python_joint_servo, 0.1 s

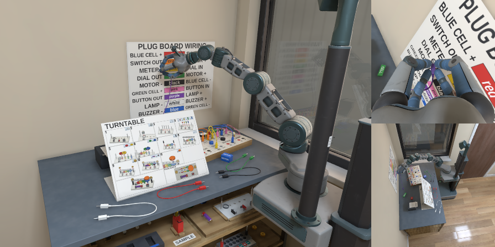R joints 31 -52 39 34 -13 39 94, 825 224 413, 78 49 -38, 53 -85 0, 16, tips 0 -18 158, 18 0 158, 0 17 157, -18 0 157. Torso joints 555. Base. Camera -468 866 610, 81 -49 -33, -51 -86 2
arm.servo_j([0.540, -0.912, 0.683, 0.597, -0.223, 0.677, 1.642])
arm.gripper.move(0.016)
arm.move_thumb(0.000, -0.018, 0.158)
arm.move_index(0.018, 0.000, 0.158)
arm.move_middle(0.000, 0.017, 0.157)
arm.move_ring(-0.018, 0.000, 0.157)
torso.move(0.555)
base.move(0.000, 0.000, 0.000)

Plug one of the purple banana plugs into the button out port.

arm.servo_j([0.455, -0.774, 0.618, 0.497, -0.316, 0.801, 1.535])
arm.gripper.move(0.002)
arm.move_thumb(0.000, -0.017, 0.158)
arm.move_middle(0.000, 0.002, 0.148)
arm.move_ring(-0.003, 0.000, 0.150)
